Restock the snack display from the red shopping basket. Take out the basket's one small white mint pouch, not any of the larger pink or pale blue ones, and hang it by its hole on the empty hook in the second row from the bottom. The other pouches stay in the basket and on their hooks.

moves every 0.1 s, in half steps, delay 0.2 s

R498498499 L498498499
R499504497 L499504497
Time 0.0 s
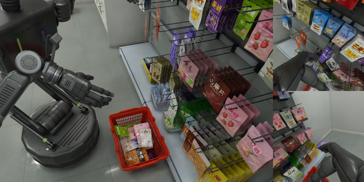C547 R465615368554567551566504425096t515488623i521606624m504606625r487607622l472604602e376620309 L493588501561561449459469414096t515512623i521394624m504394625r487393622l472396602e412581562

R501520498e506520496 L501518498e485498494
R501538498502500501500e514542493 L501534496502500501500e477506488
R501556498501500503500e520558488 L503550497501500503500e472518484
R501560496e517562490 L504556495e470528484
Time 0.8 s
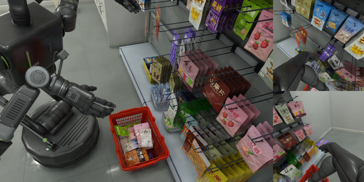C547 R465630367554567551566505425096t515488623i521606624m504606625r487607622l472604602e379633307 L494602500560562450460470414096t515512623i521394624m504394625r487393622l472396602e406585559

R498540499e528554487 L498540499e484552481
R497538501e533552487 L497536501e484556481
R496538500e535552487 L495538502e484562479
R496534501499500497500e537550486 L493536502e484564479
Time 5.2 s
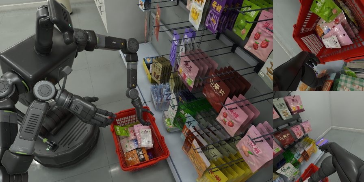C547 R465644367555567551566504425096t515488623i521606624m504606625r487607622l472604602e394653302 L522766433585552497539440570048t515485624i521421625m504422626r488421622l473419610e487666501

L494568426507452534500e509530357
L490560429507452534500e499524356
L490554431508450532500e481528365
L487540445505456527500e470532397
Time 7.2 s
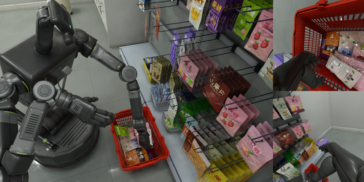C547 R465644367555566551566504425096t515488623i521606624m504606625r487607622l472604602e394653301 L518788411547577543517445582048t515485624i521421625m504422626r488421622l473419610e484678457

L492528504497504497500
L487550506492506497500
L489560507489508496500e453556495
L486566510489508494500
L488564511492508493500
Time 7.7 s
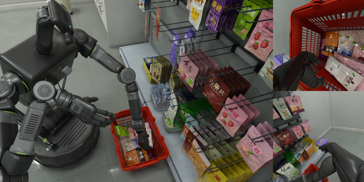C547 R465644367555566551566504425096t515488623i521606624m504606625r487607622l472604602e394653301 L517794411549577540518446582051t514486624i521420625m504420626r488419622l473418610e481682456

L492550510496508494500
L492540512498506493500
L494524513501506490500
L493514514505506487500
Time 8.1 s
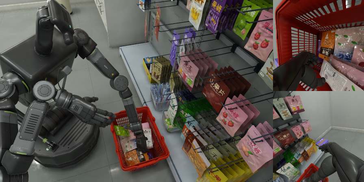C547 R465644367555566551566504425096t515488623i521606624m504606625r487607622l472604602e394653301 L515807413553578533520450584052t514486624i521420625m504420626r488419622l473418610e469693453

L494504513510510482500e487508495
L491502514516514478500e486508497
L490502511516516478500e482510496
L494500513515514482500e480514497
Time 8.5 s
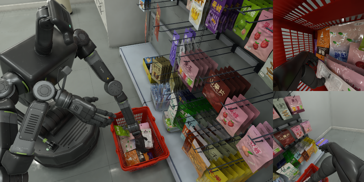C547 R464644367555566551566504425096t515488623i521606624m504606625r487607622l472604602e394653301 L514811415561572533520446582052t514486624i521420625m504420626r488419622l473418610e462697449

L495498513511510485500
L495498513510508489500
L495498509507506492500
hold
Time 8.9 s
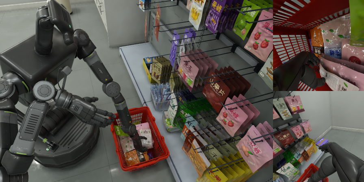C547 R464644367555566551566504425096t515488623i521606624m504606625r487607622l472604602e394653301 L513812418574559533519434573052t514486624i521419625m504420626r488419622l473418610e458700449

hold
hold
hold
hold
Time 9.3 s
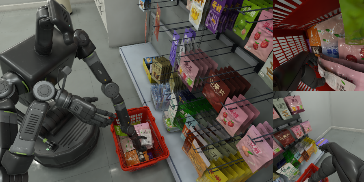C547 R465644367555566551566504425096t515488623i521606624m504606625r487607622l472604602e394653301 L513812418576556533519432571052t514486624i521419625m504420626r488419622l473418610e457700449

L497494501
hold
L499494502
hold
hold
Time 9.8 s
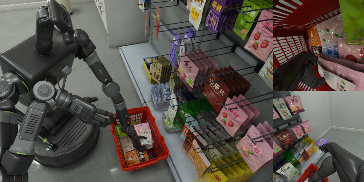C547 R465644367555566551566504425096t515488623i521606624m504606625r487607622l472604602e394653301 L513811418576556533519432571052t514486624i521419625m504420626r488419622l473418610e458700449

Lt501504500i500497500m500496500r500497500l500496500
Lt501509500i500491500m500491500r500491500l500491499
Lt500514500i500486500m500486500r500486500l500487497
Lt500512500m500488500r500488500
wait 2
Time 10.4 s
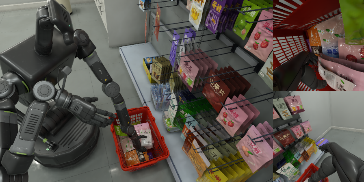C547 R465644367555566551566504425096t515488623i521606624m504606625r487607622l472604602e394653301 L513811418576556533519432571077t515499624i521407625m504407626r488406622l473405607e458700449

hold
hold
hold
hold
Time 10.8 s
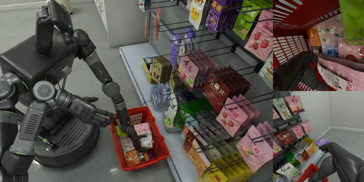C547 R465644367555566551566504425096t515488623i521606624m504606625r487607622l472604602e394653301 L513811418576556533519432571082t515502624i521405625m504404626r487404622l473404606e458700449

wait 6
L497494501t500495500i500505500m500503500r500503500l500503501
L498492499502500501500t500490500i500511500m500509500r500509500l500508503
L500492500502498501500t500488500i500513500m500512500r500512500l500510502
L500492500502498501500t500489500i500506500m500512500r500512500l500509501
L497492501502498501500t500496500i500506500m500505500r500505500
L498492499504500501500t500496500m500504500r500504500l500503500
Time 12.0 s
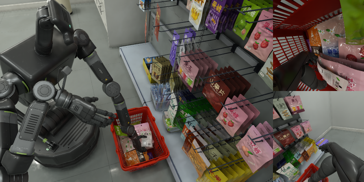C547 R465644367555566551566504425096t515488623i521606624m504606625r487607622l472604602e394653301 L513811418575556534519432571066t515494624i521414625m504412626r488412622l473411609e459699449

L498492499t500493500i500506500m500502499r500505500l500505500
L497492497502498501500t500499500i500502500m500502500r500502500l500501500
L499492497502498501500t500495500i500504500m500503500r500503500l500503500
L497492497502498501500t500502500i500499500m500501500r500498500l500498500
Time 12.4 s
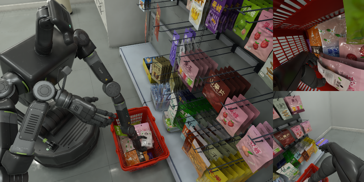C547 R465644367555566551566504425096t515488623i521606624m504606625r487607622l472604602e394653301 L513810417575556535519430569050t515485624i521420625m504419625r488420622l473419609e459699449

L497490497502500501500
L497490497502500501500m500499500
L499492497
hold
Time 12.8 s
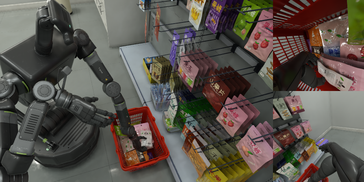C547 R465644367555566551566504425096t515488623i521606624m504606625r487607622l472604602e394653301 L513809417574556537519430568050t515485624i521420625m504421625r488420622l473418609e460698448

Li500501500
hold
hold
L499494502497498501500t500495500i500505500m500505500r500505500l500506500
L499492502495496502500
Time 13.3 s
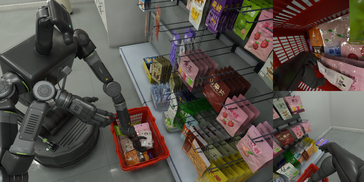C547 R465644367555566551566504425096t515488623i521606624m504606625r487607622l472604602e394653301 L513809416574556537519429568051t515486624i521420625m504420625r488419622l473418609e460698448

L500490500492494504500t500495500i500505500m500505500r500505500l500506500
L498492499492496504500t500496500i500505500m500505500r500505500l500506500
L499492497492496504500t500496500i500505500m500505500r500505500l500505500
L501492498492496504500t500496500i500505500m500505500r500505500l500505500
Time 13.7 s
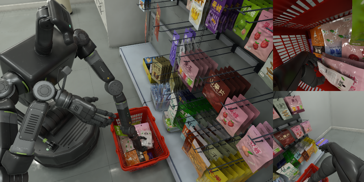C547 R465644367555566551566504425096t515488623i521606624m504606625r487607622l472604602e394653301 L513808416572559537519432571042t515482624i521425625m504425625r488424622l473424609e462697450

L501492498492496504500t500496500i500505500m500505500r500505500l500505500
L500492500492496504500t500496500i500505500m500505500r500505500l500505500
L498494499493496502500t500496500i500505500m500505500r500505500l500505500
L497496497495496502500t500495500i500505500m500505500r500506500l500505500
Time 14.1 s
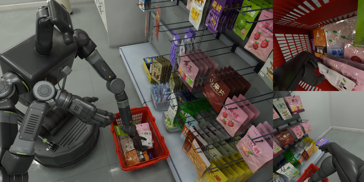C547 R465644367555566551566504425096t515488623i521606624m504606625r487607622l472604602e394653301 L513808416569562536518436575031t515477624i521431625m504431625r488431622l472430609e465696452

L497498497t500495500i500505500m500505500r500506500l500505500
L499498497497498501500t500495500i500505500m500505500r500506500l500505500
L499500497497498501500t500495500i500505500m500505500r500506500l500505500
L499500497497498503500t500495500i500506500m500505500r500506500l500505500
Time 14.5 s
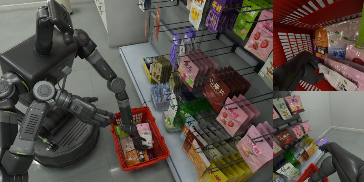C547 R465644367555566551566504425096t515488623i521606624m504606625r487607622l472604602e394653301 L513808415568564536518439577020t515472625i521436626m504437626r488438622l472437609e466695453

L497498497497498503500t499495500i500506500m500506500r500506500l500505500
L499496497497498501500t499495500i500506500m500506500r500506500l500505500
L499496497497496501500t500495500i500506500m500506500r500506500l500505500
L499498497497498501500t500495500i500506500m500506500r500506500l500505500
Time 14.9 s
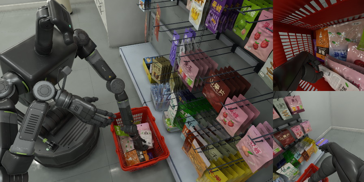C547 R465644367555566551566504425096t515488623i521606624m504606625r487607622l472604602e394653301 L513808414566566536517440578006t515465625i521443626m504445626r488446622l472443609e465696452

L498498499497498501500t500495500i500507499m500506500r500506499l500505500
Lt500494499i500507498m500506499l501505500
Lt500492499
Lt501492499i499504499
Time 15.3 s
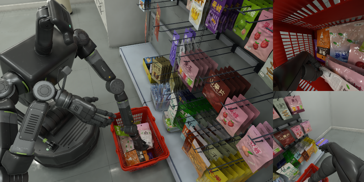C547 R465644367555566551566504425096t515488623i521606624m504606625r487607622l472604602e394653301 L513809413565567536517442580000t514463625i522448626m504450626r487452622l472449609e464696451

Lt502492497i499506498
Lt503486495i498509497m500503498
Lt503482493i498513495m501505497
hold
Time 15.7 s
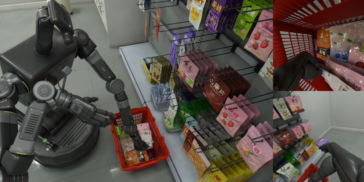C547 R465644367555566551566504425096t515488623i521606624m504606625r487607622l472604602e394653301 L513809413565567536517442580000t514461625i522447626m504452626r487453621l473451609e464696451

Lm501505498
hold
hold
hold
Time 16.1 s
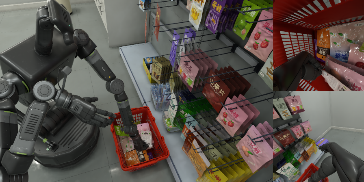C547 R465644367555566551566504425096t515488623i521606624m504606625r487607622l472604602e394653301 L513809413565567536517442580000t512460624i521447626m504452626r487453621l473451609e464696451

hold
hold
hold
hold
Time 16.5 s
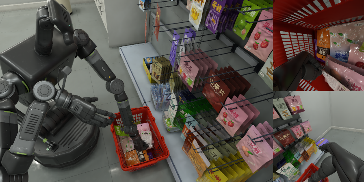C547 R465644367555566551566504425096t515488623i521606624m504606625r487607622l472604602e394653301 L513809413565567536517442580000t512460624i521447626m504452626r487453621l473451609e464696451

hold
hold
hold
hold
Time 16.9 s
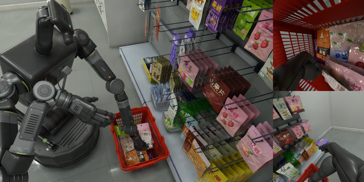C547 R465644367555566551566504425096t515488623i521606624m504606625r487607622l472604602e394653301 L513809413565567536517442580000t512460625i521447626m504452626r487453621l473451609e464696451

hold
hold
hold
hold
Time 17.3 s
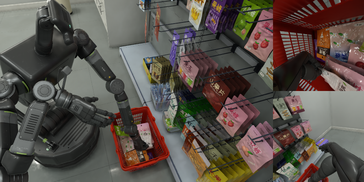C547 R465644367555566551566504425096t515488623i521606624m504606625r487607622l472604602e394653301 L513809413565567536517442580000t512459624i521446627m504452626r487453621l473451609e464696451

hold
hold
hold
hold
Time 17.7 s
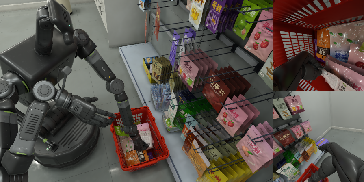C547 R465644367555566551566504425096t515488623i521606624m504606625r487607622l472604602e394653301 L513809413565567536517442580000t511459624i521447626m504452626r487453621l473451609e464696451

hold
hold
hold
hold
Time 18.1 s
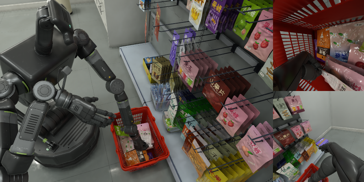C547 R465644367555566551566504425096t515488623i521606624m504606625r487607622l472604602e394653301 L513809413565567536517442580000t511460625i521448626m504452626r487453621l473451609e464696451

hold
R502508505509502505500t500505501i500495501m500494500r500495500l500496502 L497486503
R507520511520506509500t500511501i500489501m500489500r500489500l500492504 L497474503
R513536517535512516500t500511501i500488501m500488500r500488500l500492504 L494456504
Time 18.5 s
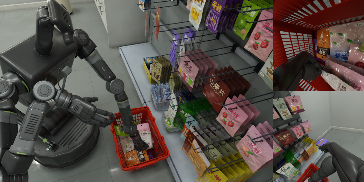C547 R465645367554566552565506424096t515489623i521605625m504605625r487606622l472604603e394654302 L513808413565567536517442579000t511459624i521448626m504452626r487453621l473451609e465696452

R516546520544516519500t500513500i500488500m500488500r500488500 L490444505499500502500
R516552520547518522500t500512500i500489500m500488500r500488500l501494503 L489432507501498503500
R516554522549520523500t500512500i500489500m500488500r500488500l501490503 L489430509501496504500
R513554523549520523500t500502500i500495500m500493500r500493500 L486428510501496504500
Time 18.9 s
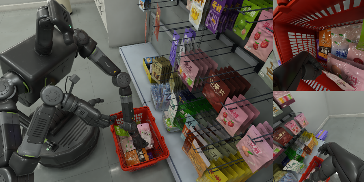C547 R467652371552558562557530424074t515502624i521591626m504592625r488592622l472596607e395659304 L512800414564568536517442580000t512459624i521446627m504452626r487453621l473451609e474691460

R513552523547520522500t500512500i500495500m500498500r500495500l500491501 L485426512502496507500
R511550523547522524500t500501500i500498500m500498500r500498500l500498500 L485420512502494507500
R511550525547524524500t500504500i500496500m500496500r500496500l500496500 L485418514501494509500e536448536
R508550526546524526500t500506500i500495500m500497500l500497500 L485422514497494508500e532450536
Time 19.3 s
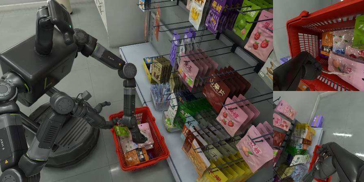C547 R471664376554542573537566435053t515514625i521581626m504583625r488582622l473584609e395673310 L509784416560570538517442580000t511458624i521446627m504451627r487453621l473451609e485680472

R507552528546524526500t501523496i500488498m500494499 L487422513495492509500
R507550528544524526500t500502500i500498500m500499500 L490426511489490509500
R507548530544524526500t500495500i500503500m500499500 L492426510484490509500
R505546529544524526500i500506501 L495428509480490508500
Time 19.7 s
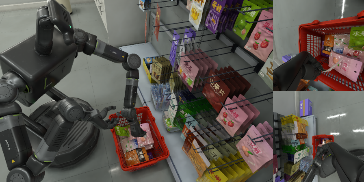C547 R473672381559530575516586452035t515526623i521573625m504578625r488579622l473581609e394680315 L506771419555574539516445582000t510458624i521447626m504451627r487453621l473451609e489672478

R504546531544526526500 L496430507476488509500
R504546531544526526500 L496434507470488509500
R504546531543526528500t500499500 L498438506466488507500
R502546530543526528500 L501438504464486507500e487476568
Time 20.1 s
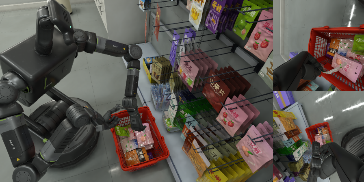C547 R475683387569517570491598484048t515516624i521578626m504578625r488579622l473581609e390692324 L504756420547584529512462592000t509458624i521449626m504450627r487453621l473451609e491664494

R502544530542526527500 L499438504466486507500
R502542532542526527500 L498436506470488507500
R502542532543526527500 L498434506473490506500
R500542532543526527500 L497434503477492505500
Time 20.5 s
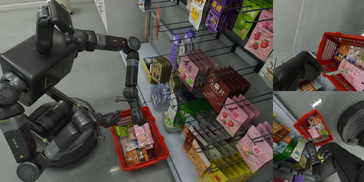C547 R476691392577512563475596512048t515515624i521578626m504578625r488579622l473581609e386699331 L504745420541590514506482598000t508459624i521450626m504450627r487453621l473451609e489660504

R500542532543526529500 L497432501482494504500
R500538532541526529500 L496430499487496502500
R499540534541526529500e472530564 L496428499491496501500
R499538534542526527500 L496426499
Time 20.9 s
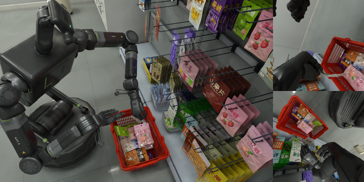C547 R477699398585511552462581545048t515515624i521578626m504578625r488579622l473581609e381706341 L504733420538593502501497600000t505458623i521454624m504449628r487453621l473451609e485656514

R499538534541528529500e471520549 L496424499
R500536532541528529500e475512530 L494424498
R498536531541526529500e476508519 L495428496
R498536531541526529500e477506511 L495440496
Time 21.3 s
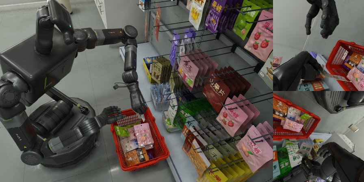C547 R477708405591516539459556572048t515515624i521578626m504578625r488579622l473581609e375711353 L503718420538593500499500600000t505458623i520454624m504449628r487453621l473451609e484650518

R497534533541526529500e480504508 L496454499
R497534533541528529500e480504514 L497474501
R498532531541526529500e483504513
R498526525534522524500e488502504
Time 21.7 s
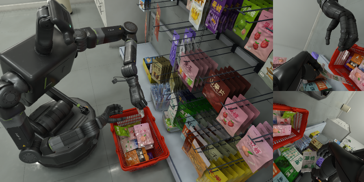C547 R477716411593525527466525591048t515515624i521578626m504578625r488579622l473581609e370712356 L503708420538593500499500600000t504457623i520455624m504449628r487453621l473451609e485645520

R498520518524516517500e495500496
R497510509512510508500e498498495
Re501498498 Li500505498
hold
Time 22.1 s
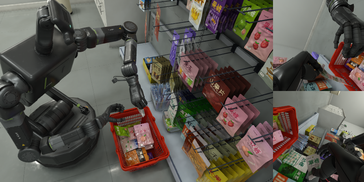C547 R477722415592534520479500598048t515515624i521578626m504578625r488579622l473581609e367713357 L503707420538593500499500600000t504456622i520455624m504448628r487453621l473451609e485644520

L498498499
hold
hold
hold
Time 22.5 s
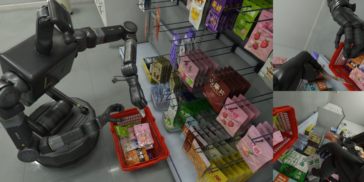C547 R477722415592535520479500598048t515515624i521578626m504578625r488579622l473581609e367713357 L503707420538593500499500600000t505456623i521456623m504448628r487453621l473451609e485644520

R498494499 L499498497
hold
hold
hold
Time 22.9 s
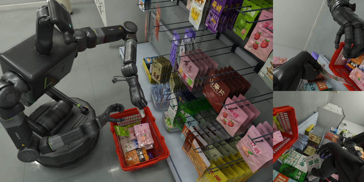C547 R477721415592534520479500598048t515515624i521578626m504578625r488579622l473581609e367713357 L503707420538593500500500600000t505456623i521455624m504448628r487453621l473451609e485644520

hold
hold
hold
hold
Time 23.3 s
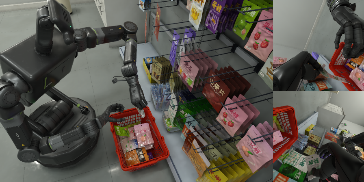C547 R477721415592534520479500598048t515515624i521578626m504578625r488579622l473581609e367713357 L503707420538593500500500600000t505456623i521455624m504448628r487453621l473451609e485644520

hold
hold
hold
hold
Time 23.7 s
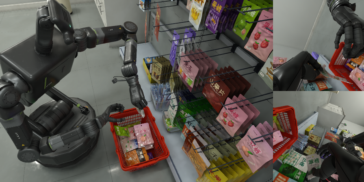C547 R477721415592534520479500598048t515515624i521578626m504578625r488579622l473581609e367713357 L503707420538593500499500600000t505456623i521455624m504448628r487453621l473451609e485644520

hold
hold
hold
hold
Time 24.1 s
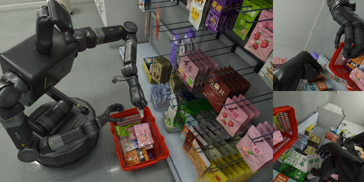C547 R477721415592534520479500598048t515515624i521578626m504578625r488579622l473581609e367713357 L503707420538593500499500600000t505456623i521455624m504448628r487453621l473451609e485644520

hold
hold
Lt511487496
hold
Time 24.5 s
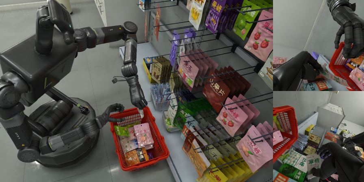C547 R477721415592534520479500598048t515515624i521578626m504578625r488579622l473581609e367713357 L503707420538593500499500600000t505456623i521455624m504448628r487453621l473451609e485644520

hold
hold
hold
hold
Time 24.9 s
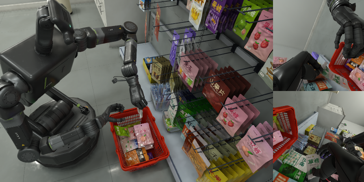C547 R477721415592534520479500598048t515515624i521578626m504578625r488579622l473581609e367713357 L503707420538593500499500600000t505456623i521455624m504448628r487453621l473451609e485644520

hold
hold
hold
hold
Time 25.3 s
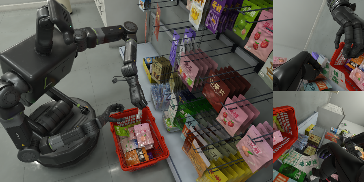C547 R477721415592534520479500598048t515515624i521578626m504578625r488579622l473581609e367713357 L503707420538593500499500600000t505456623i521455624m504448628r487453621l473451609e485644520

hold
hold
hold
hold
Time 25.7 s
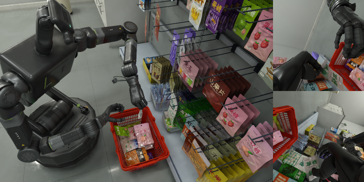C547 R477721415592534520479500598048t515515624i521578626m504578625r488579622l473581609e367713357 L503707420538593500500500600000t505456623i521455624m504448628r487453621l473451609e485644520

hold
hold
hold
hold
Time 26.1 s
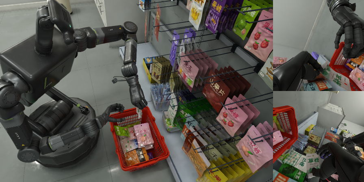C547 R477721415592534520479500598048t515515624i521578626m504578625r488579622l473581609e367713357 L503707420538593500499500600000t505456623i521456624m504448628r487453621l473451609e485644520

hold
hold
hold
hold
